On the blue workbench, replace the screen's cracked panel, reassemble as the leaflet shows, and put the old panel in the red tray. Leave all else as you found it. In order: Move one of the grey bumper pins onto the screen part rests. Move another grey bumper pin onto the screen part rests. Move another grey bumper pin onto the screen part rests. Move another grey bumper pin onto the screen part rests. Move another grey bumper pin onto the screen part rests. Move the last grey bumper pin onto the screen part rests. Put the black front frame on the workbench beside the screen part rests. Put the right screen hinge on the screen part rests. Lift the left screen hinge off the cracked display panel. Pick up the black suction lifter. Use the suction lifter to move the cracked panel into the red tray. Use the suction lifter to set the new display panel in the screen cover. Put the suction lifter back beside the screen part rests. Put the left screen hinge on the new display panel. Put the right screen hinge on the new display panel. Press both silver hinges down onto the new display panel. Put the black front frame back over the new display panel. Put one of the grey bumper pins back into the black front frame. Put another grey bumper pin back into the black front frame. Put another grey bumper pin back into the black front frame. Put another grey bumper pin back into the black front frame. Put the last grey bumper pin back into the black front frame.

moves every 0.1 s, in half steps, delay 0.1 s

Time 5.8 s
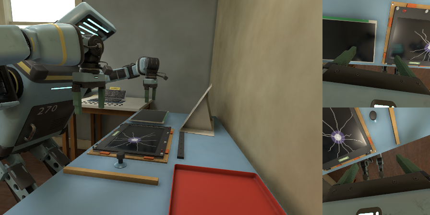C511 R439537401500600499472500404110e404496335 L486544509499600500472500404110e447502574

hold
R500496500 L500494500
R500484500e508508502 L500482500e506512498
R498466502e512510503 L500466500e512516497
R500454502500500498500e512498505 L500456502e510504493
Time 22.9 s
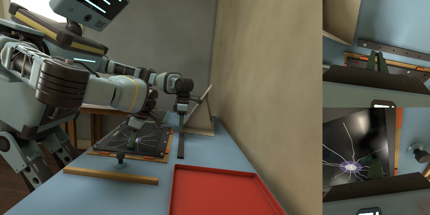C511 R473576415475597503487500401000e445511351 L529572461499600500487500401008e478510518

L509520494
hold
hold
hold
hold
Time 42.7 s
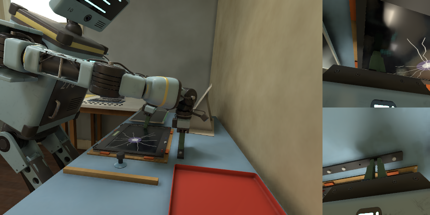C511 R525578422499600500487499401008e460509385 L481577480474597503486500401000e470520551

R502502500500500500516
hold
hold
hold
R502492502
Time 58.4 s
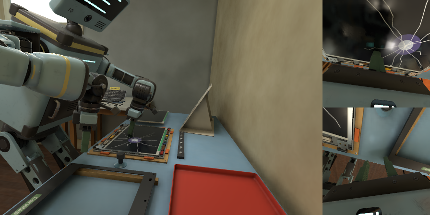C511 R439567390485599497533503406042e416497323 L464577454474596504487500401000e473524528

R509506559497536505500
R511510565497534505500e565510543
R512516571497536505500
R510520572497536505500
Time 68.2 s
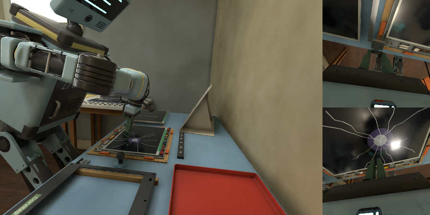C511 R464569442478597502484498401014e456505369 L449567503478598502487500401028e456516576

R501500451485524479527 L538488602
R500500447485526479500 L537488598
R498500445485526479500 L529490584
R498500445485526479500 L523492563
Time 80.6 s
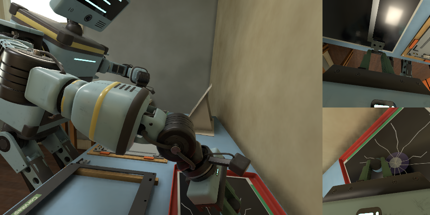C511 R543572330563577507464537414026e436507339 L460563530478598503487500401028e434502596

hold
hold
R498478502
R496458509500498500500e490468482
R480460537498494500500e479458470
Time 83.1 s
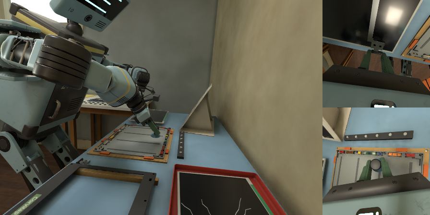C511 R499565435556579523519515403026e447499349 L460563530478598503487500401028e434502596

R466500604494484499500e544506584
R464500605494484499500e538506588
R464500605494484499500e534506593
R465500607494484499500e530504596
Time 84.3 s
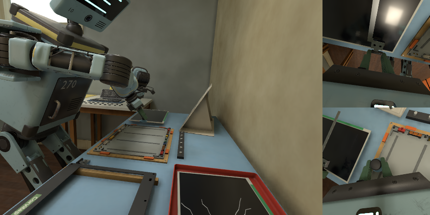C511 R481565491550582529546503411026e462502401 L460563530478598503487500401028e434502596

R500500500
hold
B500502500
B500507500
B500512500
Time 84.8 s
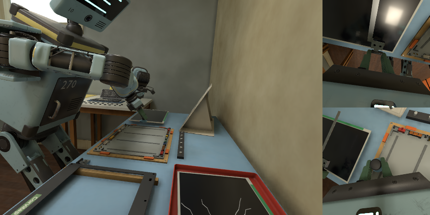C511 R481565491550582529546503411026e462502402 L460563531478598503487500401028e434502597

B500517500
B500521500
B500525500
B500528501
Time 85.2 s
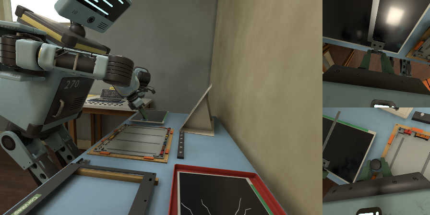C511 R482565498550582529546503411026e463502408 L461563537478598503487500401028e435502603

B499531501
B499534500
B500536500
B500537500
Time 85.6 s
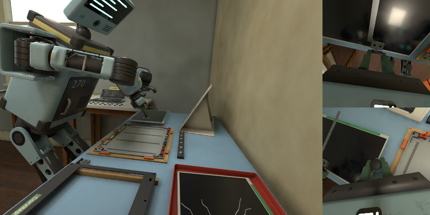C511 R483565513550582529546503411026e465502425 L462563552478598503487500401028e437502620

B500538501
B500538501
B500537500
B500536500
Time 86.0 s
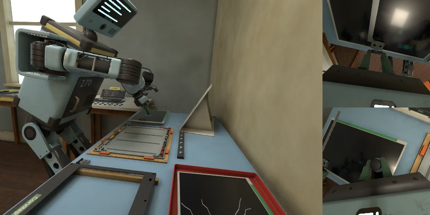C511 R485565527550582529546503411026e467502437 L464563567478598503488500401028e438502632

B499534500
B499532501
B500529501
B500526500
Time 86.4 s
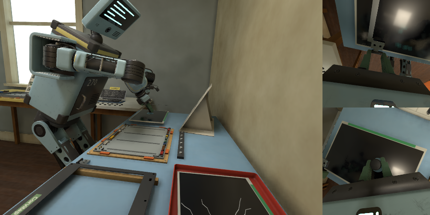C511 R487565544550582529546503411026e469502455 L466563583478598502488500401028e440502650

B500521500
B500517500
B500513500
B500508500
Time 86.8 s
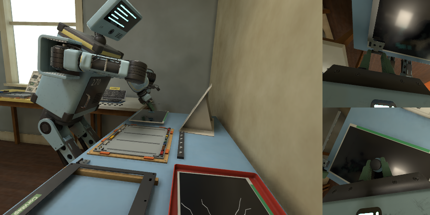C511 R489565552550582529546503411026e470502462 L467563591478598502488500401028e441502657

hold
hold
hold
R502514498
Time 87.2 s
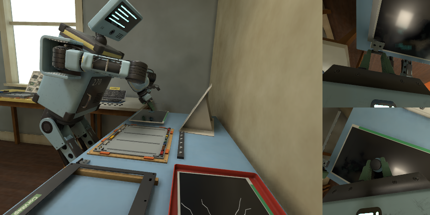C511 R489565554550582529546503411026e470502464 L467563593478598502488500401028e442502659

R503528497
R503532497500502500500
R502526498
R500516500
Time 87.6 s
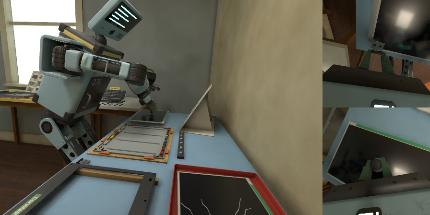C511 R489570553550582529546503411026e470506464 L467563593478598503488500401028e442502659

R500504500
R500492500
R500478500
R500462502e504472499
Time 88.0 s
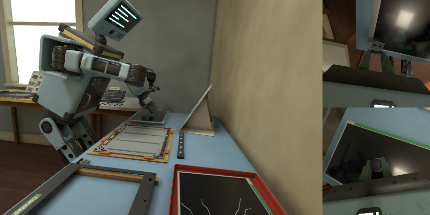C511 R489571553550582528546503411026e470506464 L467563593478598503488500401028e442502659

R500460500
R498474500
hold
hold
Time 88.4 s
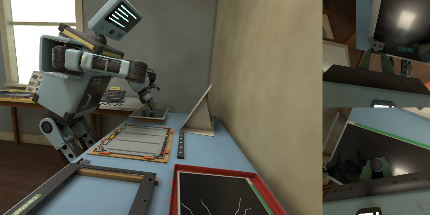C511 R489564553550582528546503411026e470502463 L467563593478598503488500401028e442502659

hold
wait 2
B500496500
B500491500
B500486500
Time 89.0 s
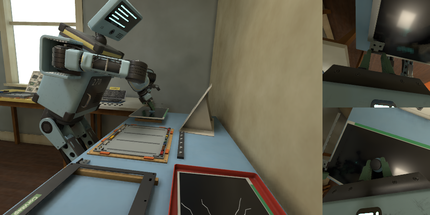C511 R489564553550582528546503411026e470502463 L467563592478598502488500401028e442502658

B500482500
B500478500
B500474500
B500470500
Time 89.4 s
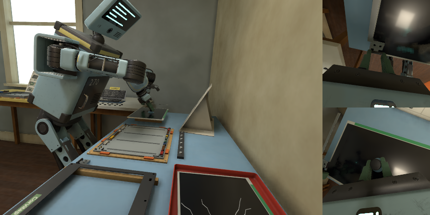C511 R488564544550582528546503411026e469502456 L466563584478598502488500401028e441502651

B500467501
B500465501
B500464500
B500463500
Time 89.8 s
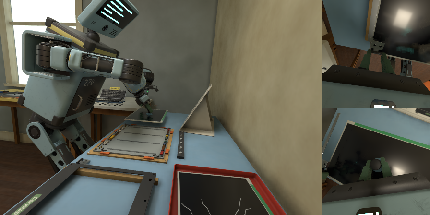C511 R486564528550582529546503411026e467502438 L464563568478598503488500401028e438502634

B500462500
B500462500
B500463500
B500464501
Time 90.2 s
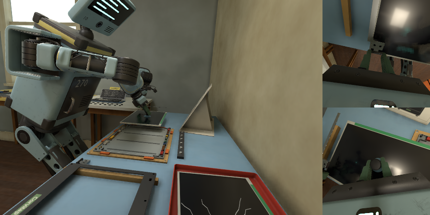C511 R484564514550582529546503411026e465502426 L462563554478598503488500401028e436502621

B500466501
B500469500
B500472500
B500475500
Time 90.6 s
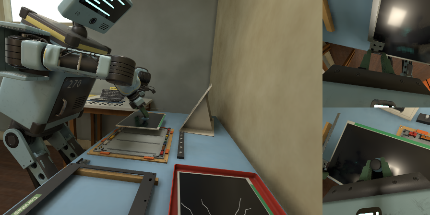C511 R482564498550582529546503411026e463502409 L460563538478598503488500401028e434502604

B500479500
B500483500
B500487500
B500492500
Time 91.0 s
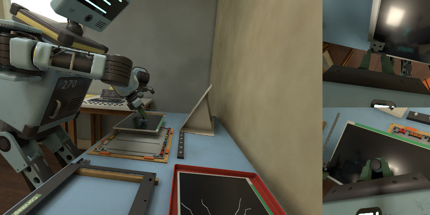C511 R481564491550582529546503411026e462502402 L459563531478598503488500401028e433502598

hold
hold
hold
R500500500
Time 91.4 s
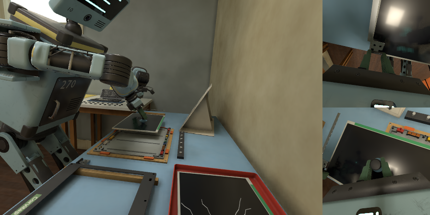C511 R481564490550582529546503411026e462502400 L459563530478598502488500401028e433502596

hold
hold
hold
R499496478
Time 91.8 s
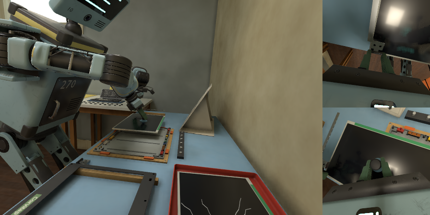C511 R481565490550582529546503411026e462502400 L459563530478598502488500401028e433502596

R501496449
R505498419e499490422
R505498401e493486403
R505498392e485486395
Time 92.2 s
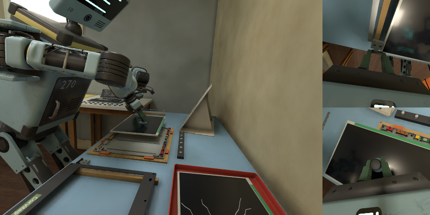C511 R481565475550582529546503411026e461501385 L459563530478598502488500401028e433502596

R505496390e478484392
R505498392e470484394
R505500401e464490403
R503514432502502500500e471500433
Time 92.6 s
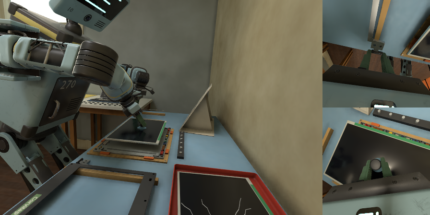C511 R482565455550582529546503411026e457499368 L459563530478598502488500401028e433502596

R502528465
R499522488
hold
hold
